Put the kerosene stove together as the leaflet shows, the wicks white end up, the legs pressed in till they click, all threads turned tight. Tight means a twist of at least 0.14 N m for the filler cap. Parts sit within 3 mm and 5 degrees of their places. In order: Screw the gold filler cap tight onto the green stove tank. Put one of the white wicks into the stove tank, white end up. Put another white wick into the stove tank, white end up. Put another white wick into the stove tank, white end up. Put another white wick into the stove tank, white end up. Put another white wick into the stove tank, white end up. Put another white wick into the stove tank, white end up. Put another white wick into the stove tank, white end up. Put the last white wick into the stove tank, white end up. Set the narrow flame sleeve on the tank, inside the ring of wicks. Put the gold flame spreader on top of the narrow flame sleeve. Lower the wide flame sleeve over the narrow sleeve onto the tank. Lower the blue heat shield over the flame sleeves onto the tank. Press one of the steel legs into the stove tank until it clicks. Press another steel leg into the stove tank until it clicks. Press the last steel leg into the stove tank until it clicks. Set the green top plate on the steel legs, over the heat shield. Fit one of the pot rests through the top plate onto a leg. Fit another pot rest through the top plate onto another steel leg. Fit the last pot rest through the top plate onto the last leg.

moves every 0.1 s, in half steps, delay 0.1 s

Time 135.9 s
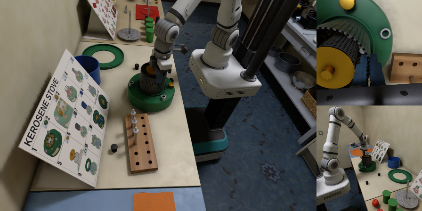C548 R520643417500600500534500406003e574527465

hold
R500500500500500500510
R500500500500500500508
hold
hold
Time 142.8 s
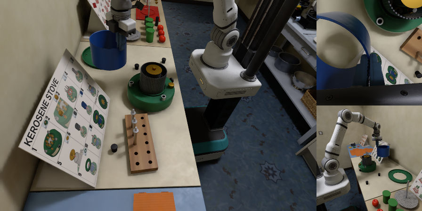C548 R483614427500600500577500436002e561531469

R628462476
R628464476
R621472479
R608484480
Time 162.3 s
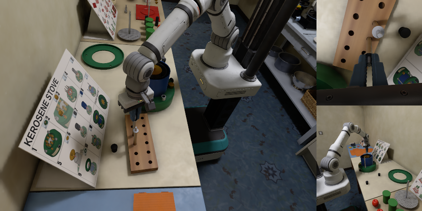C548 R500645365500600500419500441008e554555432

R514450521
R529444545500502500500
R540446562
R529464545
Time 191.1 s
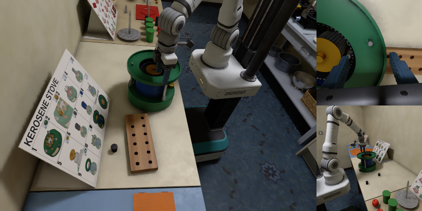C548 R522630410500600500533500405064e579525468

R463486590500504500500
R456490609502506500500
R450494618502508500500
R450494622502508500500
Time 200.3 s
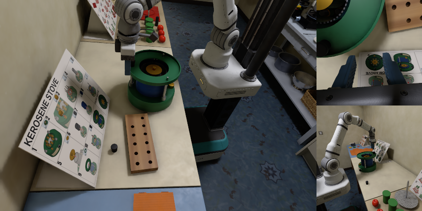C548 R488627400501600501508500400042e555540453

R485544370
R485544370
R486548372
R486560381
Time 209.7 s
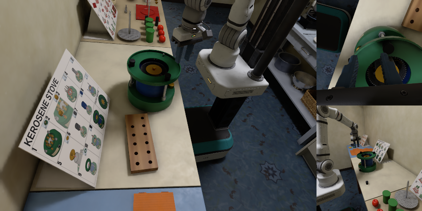C548 R542611414500600500416500445035e601522479

hold
hold
hold
hold
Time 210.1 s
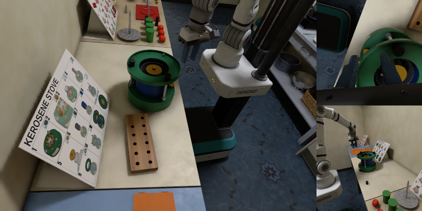C548 R546611415500600500416500445035e605522480

hold
hold
hold
R500498502500500500507
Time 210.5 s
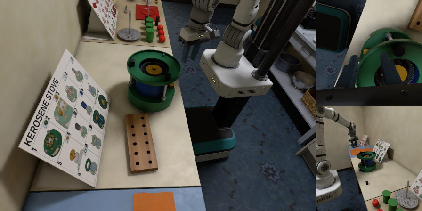C548 R546611415500600500416500445035e605522480

R498496510
R497496524
R494506550500492500500
R488518575500484500500
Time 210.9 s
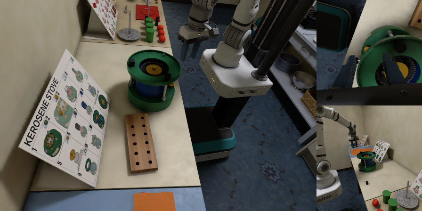C548 R546611420500600499417500444042e607521482

R483532599500476500500
R482540613500470500500
R483544621502466500500
R482546623502464500500
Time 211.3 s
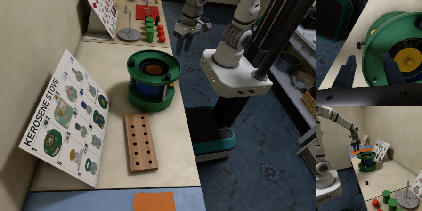C548 R542619442500600499430499428042e610520490

R482546623502464500500
R482548623502464500500
R481548621502464500500
R481548621502464500500
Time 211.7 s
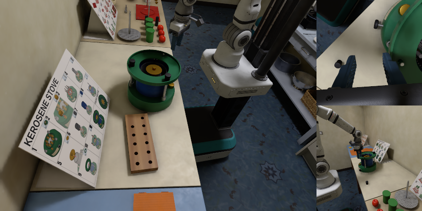C548 R538629467501600499451499413042e611520493

R481548621502464500500
R481552621502464500500
R482564613504464501500
R485580599504468501500
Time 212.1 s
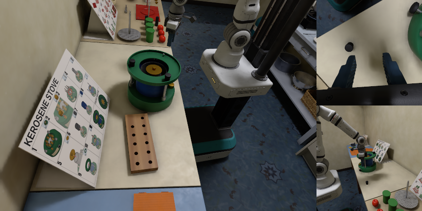C548 R534640491501600499474499403042e603521495

R489590573502480500500
R492594549
R494584527
R497568514
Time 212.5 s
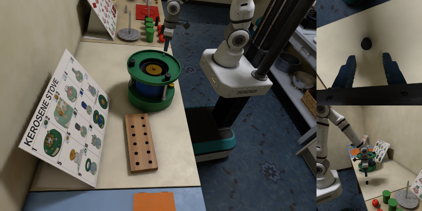C548 R532659503501600499483499401042e586525499

R499546504
R500528502
R500514500
hold
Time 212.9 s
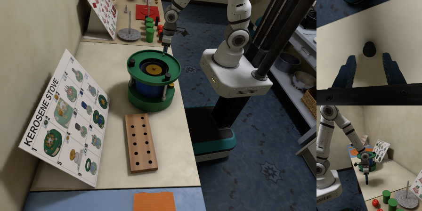C548 R532666504500600500483500401042e579528500

hold
hold
R500510500500498500500
R502522500
R502536500
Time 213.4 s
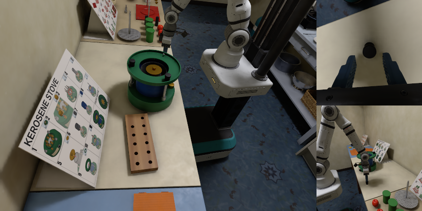C548 R532667504500600500484500401042e579528500

R500542500
R500538498
R500524498
R502510500
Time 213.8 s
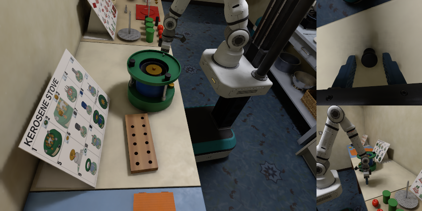C548 R532675503501600500484500401042e571532501

R500504500500500502500
R500500500
R500500500500500500460
R500498500500500500460
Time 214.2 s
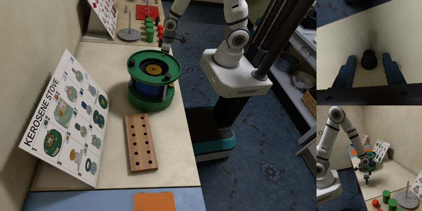C548 R532676503500600500484500401042e570533501

R500500500500500500460
R500500500500500500463
hold
hold
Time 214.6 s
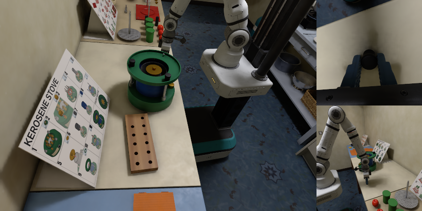C548 R532676503500600499484499401024e570533501

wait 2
R500488500
R500470500
R500442500
R500418498
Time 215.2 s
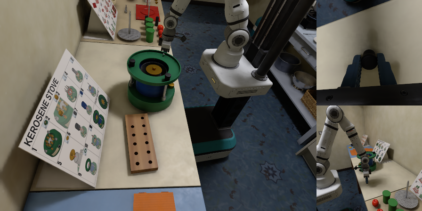C548 R532670503500600499484499401024e576530500

R499394487
R495380474
R492380451
R490390430
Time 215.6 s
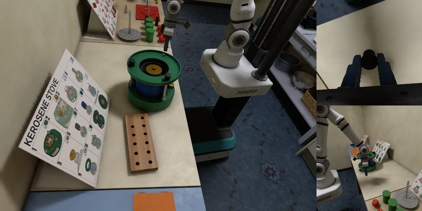C548 R532650500500600500484500401024e592523498

R487406407
R485420395500502500500
R483428386
R484434384
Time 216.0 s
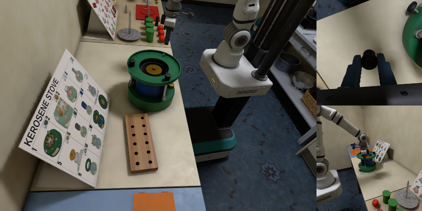C548 R529629478499600501483501401024e606520493

R484442390
R487456399
R487480416
R491502435
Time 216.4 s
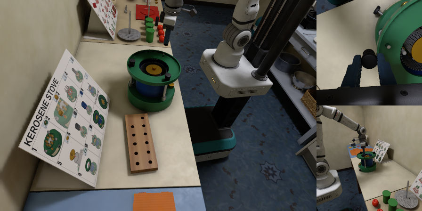C548 R527620458500600501483500401024e604521489

R494516462
R497518483
R501514496
hold
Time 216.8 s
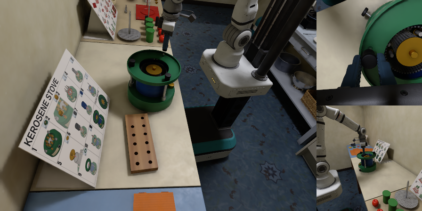C548 R526623453500600500483500401024e601521487

hold
hold
R498504500
R496510499
R496514499
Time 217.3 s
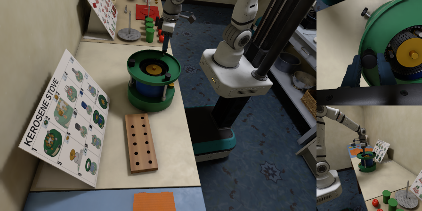C548 R526624452500600500483500401024e600522487

R496514499
R498514498
R500514500
R502516500
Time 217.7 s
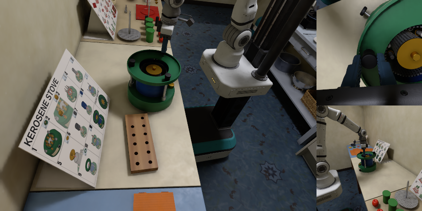C548 R525627452500600500483500401024e598522486

R500520502
R498522502
R498516500
R498510502
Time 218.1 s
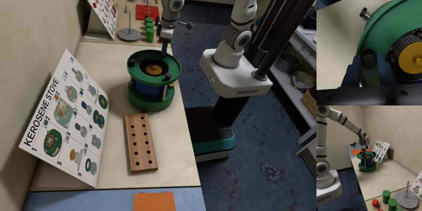C548 R525630452500600500483500401024e596523485

hold
hold
R498508502500500500511
hold
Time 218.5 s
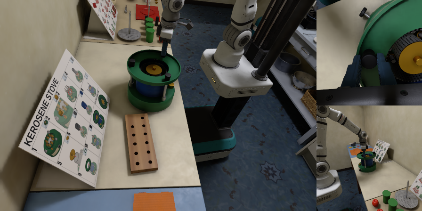C548 R525630452500600499483499401024e596523485

hold
hold
hold
hold
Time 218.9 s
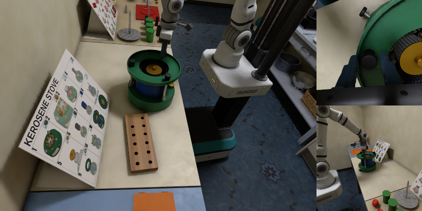C548 R525631452500600499483499401035e596523485

hold
R500488498
R500476498500500500540
R502456490500500500540
R504438482500500500540
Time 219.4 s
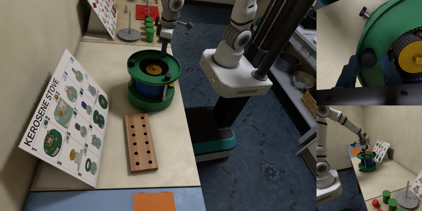C548 R525628452500600500483500401037e598522486

R505416468500500500539
R506404460
R507406458
R506416462
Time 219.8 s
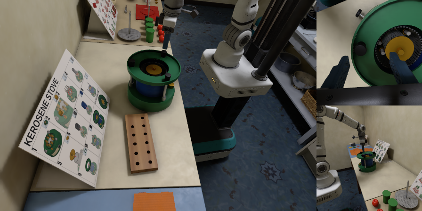C548 R526610445500600500483500401073e604521487

R505432468
R503446474
R502464482500500498500
R500478490
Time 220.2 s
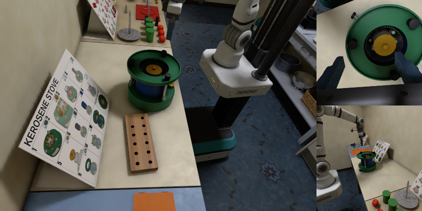C548 R527598440500600500483500401080e605521487

R499490496
hold
hold
hold
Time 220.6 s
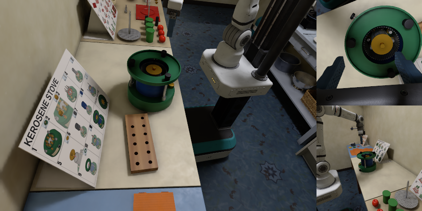C548 R527595438501600500483500401080e604521486

hold
hold
hold
hold
